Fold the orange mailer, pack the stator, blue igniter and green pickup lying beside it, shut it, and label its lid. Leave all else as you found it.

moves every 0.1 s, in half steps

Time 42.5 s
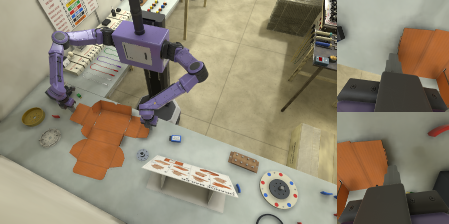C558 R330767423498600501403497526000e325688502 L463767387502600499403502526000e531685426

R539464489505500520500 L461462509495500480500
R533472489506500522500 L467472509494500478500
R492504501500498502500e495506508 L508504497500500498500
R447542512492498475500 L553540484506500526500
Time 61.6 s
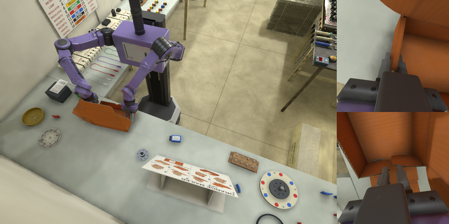C558 R373760416499600494476494403020e331694491 L427770401488589456403500525014e486657440

hold
L496498498498500500496
L496498498498500500505
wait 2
R498510500502502500506 L498510498498500496507
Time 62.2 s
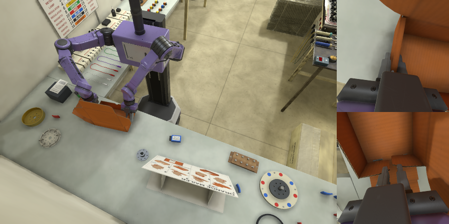C558 R373760416499600494476493403020e331694491 L427770401489589455403500525013e486657441

R498504500 L500518498495500492500
R496504500 L502526496495500488500
L502530498497500484500e466518497
L502536498497498484500e465522495
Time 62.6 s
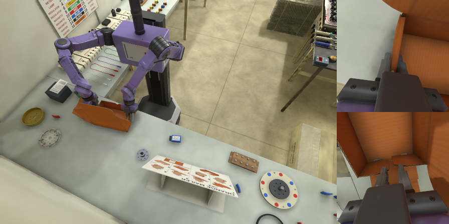C558 R372759416499600493476493403025e331693491 L428771401492588453403504525015e483658441

L502538498
L502536498499498488500
L502530496497500488500
L502530496497500488500
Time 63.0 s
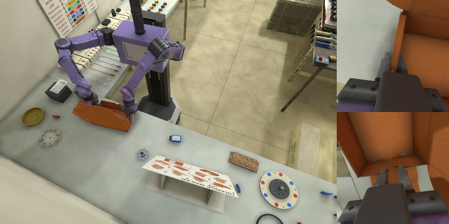C558 R372759416499600493475493403026e331694491 L428772401495588453403508525016e481659440

L502530496497498488508
hold
L502528496497498490515
L502530496
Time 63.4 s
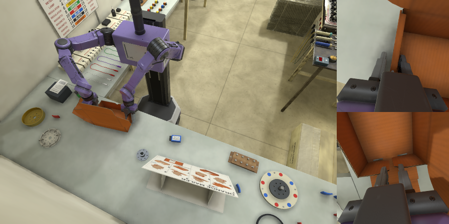C558 R372759416499600493475493403026e331694491 L429773401497588453404510525032e481659440

L502530496495498492504
hold
L500530494
hold
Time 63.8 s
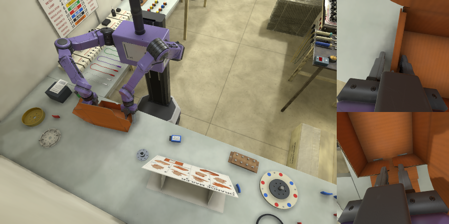C558 R372759416499600493475493403026e331694491 L429773401499589454404512525036e480660440

hold
R490470499504512498500 L499524492
R480434501506528496474 L499518492
R464422505507554491500
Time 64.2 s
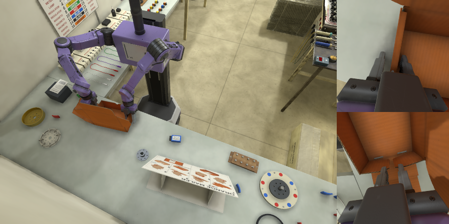C558 R371754417499600495469495405012e331691492 L429773402500589455404513526036e481660440

R453440510509574487500e490468529
R443464512511588485500e484480533 L498518494
R439474513511592485500e483486535
R437482513511592485500
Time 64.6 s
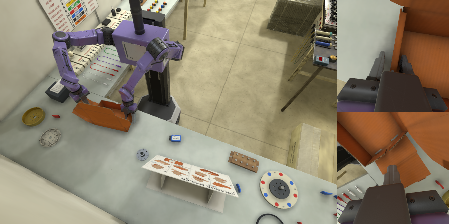C558 R362745420506600499427504432000e329686498 L429773401500589454404513525036e480660440

R433486513509592485500
R427490514509594485500
R425494514509594485500e481496544
R423496514511592485500e481504544
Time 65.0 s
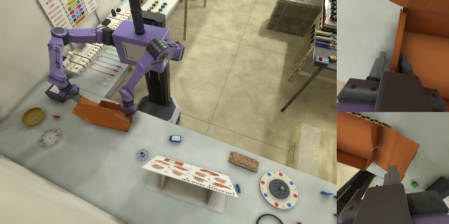C558 R350742423515599498402514483000e325684506 L429773401500589454404513525036e480660440

R427500514511586485500
R446500508507560489500
hold
hold
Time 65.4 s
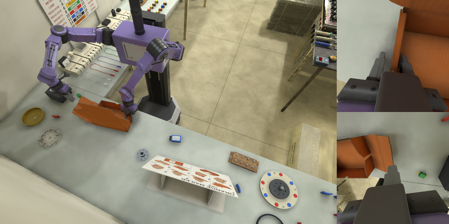C558 R340741425520598495405521524000e323684511 L429773401500589454404513525036e480660440

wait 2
R498504496
hold
R498506494
hold
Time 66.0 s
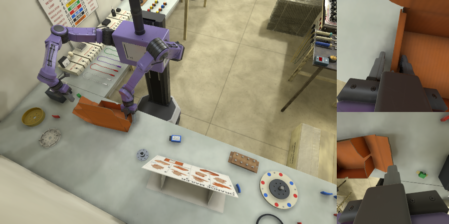C558 R340741425520598495405521524000e323684511 L429773401500589454404513525036e480660440

hold
hold
R492534499500502494500
R486564501497502488500
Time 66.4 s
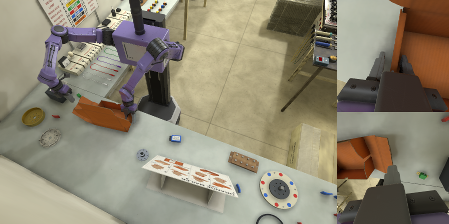C558 R340744425522597494406522524000e323685511 L429773401500589454404513525036e480660440

R480588505497502484500
R484586503497502484500
R506558498
R531522490500500494510e500510494
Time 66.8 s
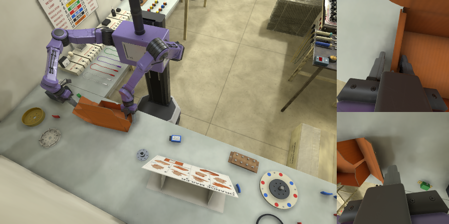C558 R339757426529595492408530525000e321691513 L429773401500589454404513525036e480660440

R559478482497500492509e503498490
R572454477497500488527
R568454477497500484500
R555470482497500482540
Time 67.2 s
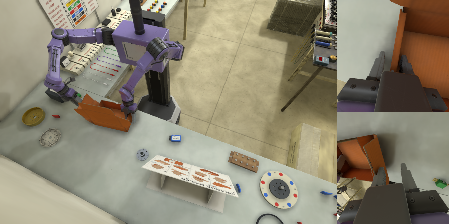C558 R351750423536593491410537524052e322690511 L429773401500589454404513525036e480660440

R541490485497500482531
R535500487495500482533
R539510485495500482500
R545512485497500484500
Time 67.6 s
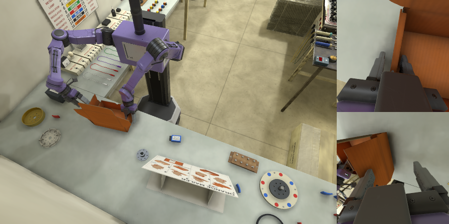C558 R358750421546588488415547522092e322691510 L429773401500589454404513525036e480660440

R535512487
R517508491500500496500
hold
R498504496
hold
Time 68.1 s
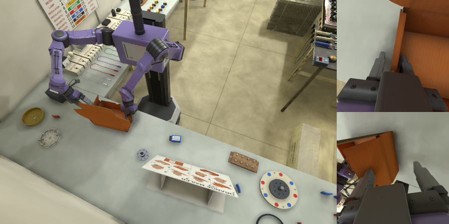C558 R362750420548587487416550522092e322691509 L429773401500589454404513525036e480660440

R502504496
R521510490
R545516485500500500496e506506479
R557524482
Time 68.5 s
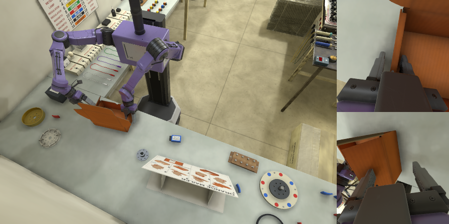C558 R367752419548587487416550522088e323691507 L429773401500589454404513525036e480660440

R555528482500500502486
R551528482502500506500
R549526482505500512490
R543524485505500520500
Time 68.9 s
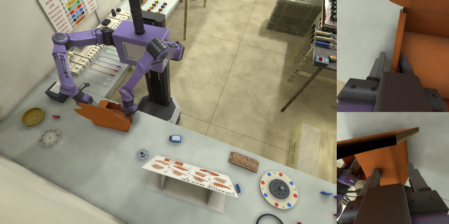C558 R376756416544589488414546523064e325691501 L429773401500589454404513525036e480660440

R531526488506500528500
R517532491505500534500
R506542494503502538492
R496554494497504542500e532476468
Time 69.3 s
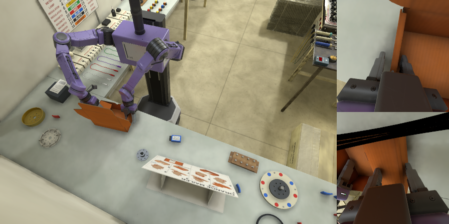C558 R379761415525596490407526525056e331685494 L429773401500589454404513525036e480660440

R492564497491504543500e530480472
R476562500485504541500e521480484
R462550503479504540500e514476497
R464528501470502532500e505474510
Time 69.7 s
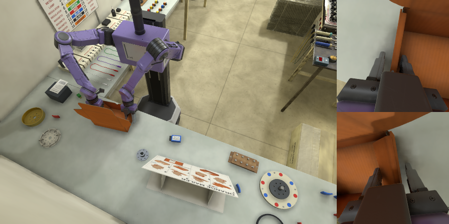C558 R375771416499598480403504526056e335681491 L429773401500589454404513525036e480660440

R474510496466502525477e499474518
R487496493463500517500e494478523
R492492495467500513467 L500520494
R490492495475500508500
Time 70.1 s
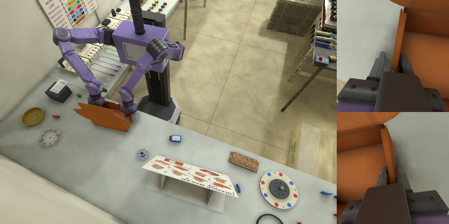C558 R373770416491591460403501526016e335678494 L429773401500589454404514525036e479660440

R494496496484500507500 L500520494494500500500
R500496494490500505500
hold
hold
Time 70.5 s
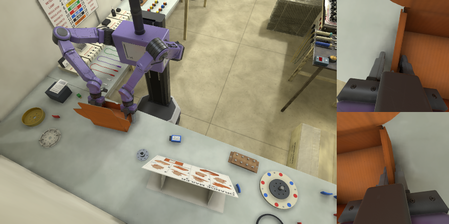C558 R373770416488589455403500526013e334677496 L429773401500589454404513525036e480660440

hold
hold
R498508494498500504508
R496518496501500510500
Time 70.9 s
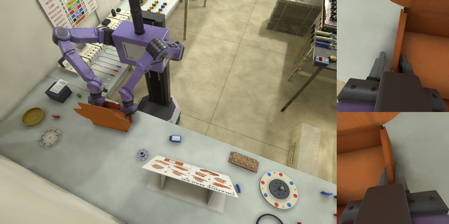C558 R372770416487588455403499526013e334677495 L428773401500589454404513525036e480660440

R494526496503500514500
R494530498503500516500
R494536498505500514500
R494538498 L502520494
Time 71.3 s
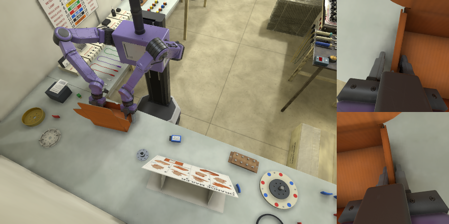C558 R372771416482588455403493525016e336676493 L429773401500589454404513525036e479660440

R494536498505502510500
R494532498505500512504
R494532498
R494532498505502510508
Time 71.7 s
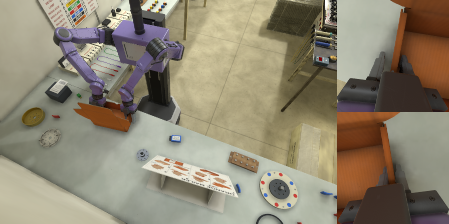C558 R372772416481588456404491525016e337676492 L429773401500589454404513525036e480660440

R494532498505502510500
R494530496503502508514
R494530496503502508500
R494530496501502508504
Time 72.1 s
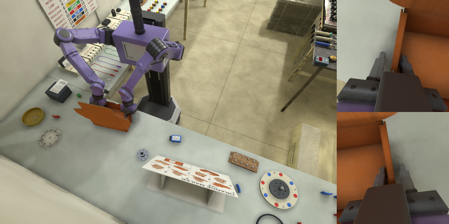C558 R371773417479588458404489525036e338676491 L429773401500589454404513525036e480660440

R494530494
R494532494
hold
hold
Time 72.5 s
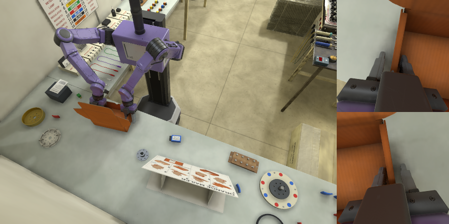C558 R371773417478589460404488525035e339676490 L429773401500589454404513525036e479660440

R502500494495502492507 L496494494501500512506
R506468496497502480500e471500538 L494466498508500521500
R510432503498502478500e466486557 L494432506510500521500
R513404519501500484500e473472562 L500406524509502515500
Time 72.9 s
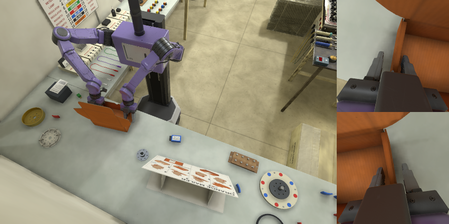C558 R372767416488591461403498525042e335675495 L428766402492591459403503525042e488657440

R511396539503500492500e483462561 L509398539509502507500
R502402548508500495500 L521404545510500501500
R482420555510500497500 L541420541510500497500e584470528
R465434565510500497500 L563436539508500497500e595478531
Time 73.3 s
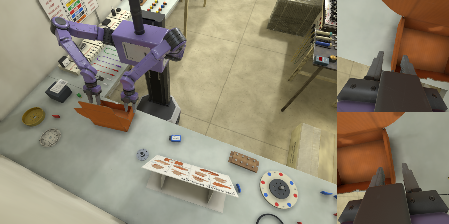C558 R371750425491593464403500525042e332669507 L433750409490593464403500526042e502650445

R451446574 L579446540508500497500
R448452576506500500500 L581454540
R464470555 L558470530
R482488527504500500500 L529488514504500498500
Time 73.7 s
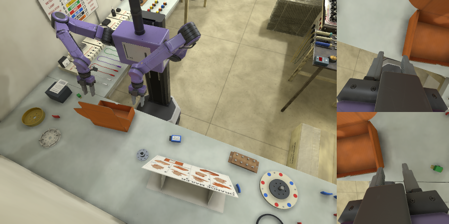C558 R364742437491594466403500525042e326671524 L445742416490593466403500526042e519647451

L508500501
hold
hold
R500500502
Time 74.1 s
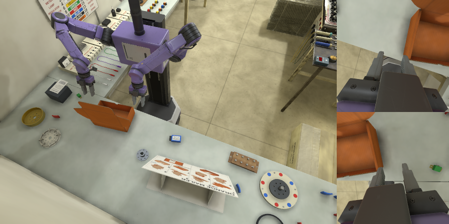C558 R364742437491594467403500525042e326671525 L446742415491594467403500526042e520647452

hold
R500500502
R500498502 L502500502
R500496504 L504498504
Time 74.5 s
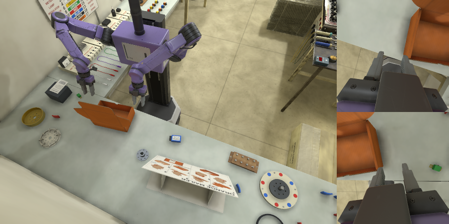C558 R364742437491594467403500525042e326671525 L446742415492594467403500526042e520647452

hold
hold
hold
R500502500
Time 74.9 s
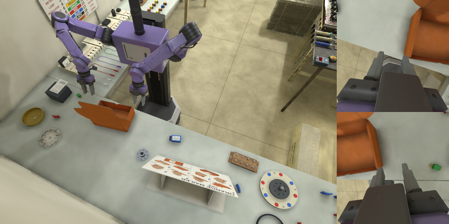C558 R364741438491594467403500525042e326671526 L446741416491594467403500526042e521647452

hold
R513502515504504500500 L515502507502502500540
R537500545512508497500e508486501 L544500521510508497540e564528491
R564500573518514495500e514476503 L571500533516512495540e607556484
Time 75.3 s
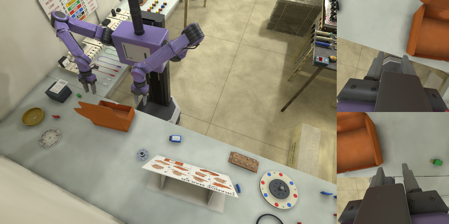C558 R367742442492595471404500528042e326670526 L450742418492595470404500528042e525649452

R579500590520516495500e519470507 L587500538520516495540e629582482
R570500579518514495500 L579502534518514495540e608578490
R542500551 L548502520512508495540e564552495
Le524520498
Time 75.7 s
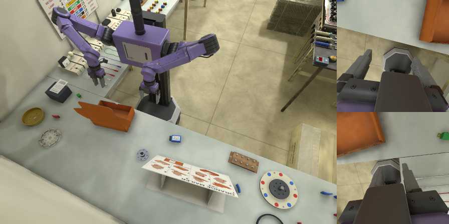C558 R378741454492598480406500535042e329665527 L463742423492598480406499535094e544661450

L498502502502500498500
hold
hold
L504500500
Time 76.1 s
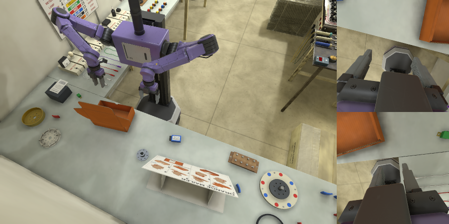C558 R378742455493598480406500535042e329665527 L462742423493598480406500535094e544662450

hold
hold
hold
hold
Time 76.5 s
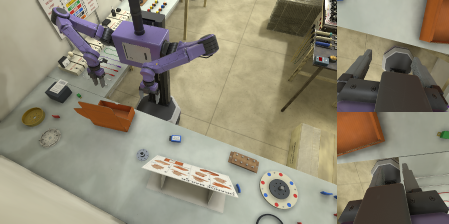C558 R378742455493598480406500535042e329665527 L462742423493598480406500535094e544662450

hold
R502500498 L500500498
hold
hold
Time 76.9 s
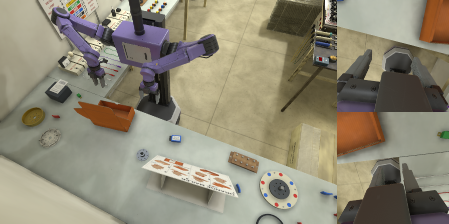C558 R378742454493598480406500535042e329665527 L462742423493598480406500535094e544662450

hold
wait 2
B500500497
B500500492
B500500485
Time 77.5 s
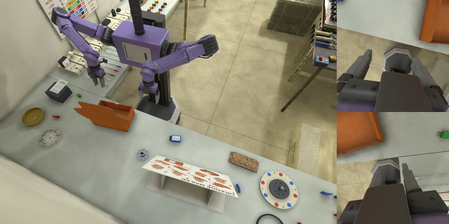C558 R377742455493598481407500536042e329665528 L461742422492598480407500536094e543662449

B499500479
B499500472
B499500466
B499500460
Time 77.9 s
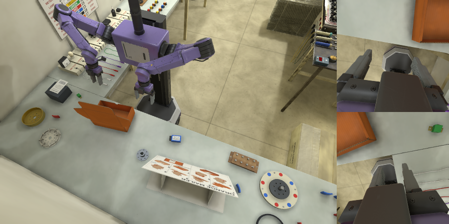C558 R372742461491598481410500543042e330665537 L453742422491598481410500543094e537662442

L498500500 B499500455
B499500450
B499500445
R498500502 B498500440
